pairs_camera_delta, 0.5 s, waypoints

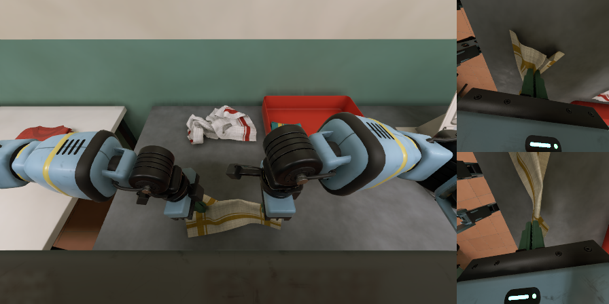R 92 133 429, 0 62 79, 0 -79 62, 1. L -76 155 491, 32 58 75, 6 -80 60, 2. Base. Head 0 52. Camera 563, 0 -62 -79

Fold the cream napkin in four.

R: position x=+0 y=+0 z=+0 grip=-1 | L: position x=-9 y=-6 z=-38 rotation rx=-1.0 ry=-4.3 rz=-0.1 grip=-2
